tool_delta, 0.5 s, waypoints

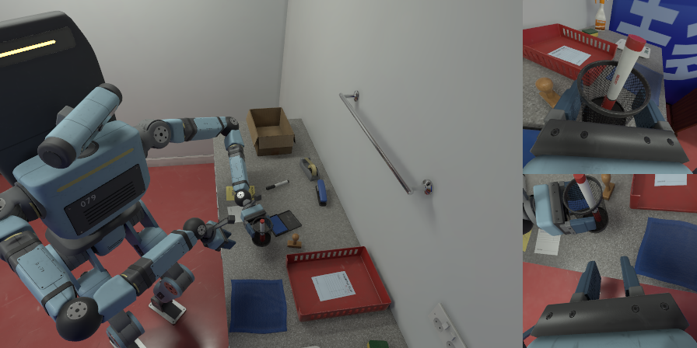R -82 989 748, 61 73 30, 44 0 -90, 34. L 46 1055 857, 48 18 -86, -87 0 -49, 78. Camera 1179, 3 66 75, 100 -4 0

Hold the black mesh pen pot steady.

R422534390495495506500 L539361503538500494497
